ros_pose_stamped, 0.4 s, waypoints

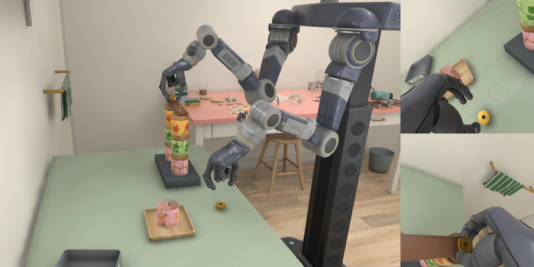R 579 -64 1074, 0 0 -100, 87 -49 -1, 21, tips 15 28 124, 24 64 125, 7 65 125, -9 40 60, -21 39 54. L 505 267 885, -2 -4 -100, -100 2 2, 40, tips 15 -19 124, 24 -74 126, 6 -74 125, -10 -41 66, -21 -39 59. Base. Camera 838 1118 1344, -28 -91 -32, -96 28 3
right_pose: {position: {x: 0.5790, y: -0.0641, z: 1.0736}, orientation: {x: -0.862, y: -0.507, z: 0.001, w: 0.002}}
right_gripper: {position: 0.0214}
right_thumb: {thumb_x: 0.0152, thumb_y: 0.0281, thumb_z: 0.1243}
right_index: {index_x: 0.0237, index_y: 0.0638, index_z: 0.1249}
right_middle: {middle_x: 0.0065, middle_y: 0.0651, middle_z: 0.1253}
right_ring: {ring_x: -0.0094, ring_y: 0.0398, ring_z: 0.0596}
right_little: {little_x: -0.0210, little_y: 0.0395, little_z: 0.0538}
left_pose: {position: {x: 0.5053, y: 0.2668, z: 0.8849}, orientation: {x: 0.700, y: -0.714, z: 0.005, w: 0.021}}
left_gripper: {position: 0.0403}
left_thumb: {thumb_x: 0.0152, thumb_y: -0.0188, thumb_z: 0.1244}
left_index: {index_x: 0.0238, index_y: -0.0741, index_z: 0.1256}
left_middle: {middle_x: 0.0063, middle_y: -0.0741, middle_z: 0.1254}
left_ring: {ring_x: -0.0096, ring_y: -0.0407, ring_z: 0.0656}
left_little: {little_x: -0.0211, little_y: -0.0394, little_z: 0.0590}
base: {forward: 0.0000, left: 0.0000, turn_left: 0.000}

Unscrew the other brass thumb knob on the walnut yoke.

right_pose: {position: {x: 0.5784, y: -0.0661, z: 1.0736}, orientation: {x: -0.563, y: -0.826, z: 0.001, w: -0.001}}
right_gripper: {position: 0.0070}
right_thumb: {thumb_x: 0.0152, thumb_y: 0.0408, thumb_z: 0.1213}
right_index: {index_x: 0.0227, index_y: 0.0579, index_z: 0.1231}
right_middle: {middle_x: 0.0064, middle_y: 0.0589, middle_z: 0.1233}
right_ring: {ring_x: -0.0104, ring_y: 0.0415, ring_z: 0.0569}
right_little: {little_x: -0.0210, little_y: 0.0405, little_z: 0.0523}
left_pose: {position: {x: 0.5056, y: 0.2665, z: 0.8848}, orientation: {x: 0.701, y: -0.713, z: 0.004, w: 0.021}}
left_gripper: {position: 0.0409}
left_thumb: {thumb_x: 0.0145, thumb_y: -0.0185, thumb_z: 0.1244}
left_index: {index_x: 0.0237, index_y: -0.0742, index_z: 0.1256}
left_middle: {middle_x: 0.0062, middle_y: -0.0742, middle_z: 0.1253}
left_ring: {ring_x: -0.0096, ring_y: -0.0409, ring_z: 0.0651}
left_little: {little_x: -0.0218, little_y: -0.0395, little_z: 0.0585}
base: {forward: 0.0000, left: 0.0003, turn_left: 0.000}
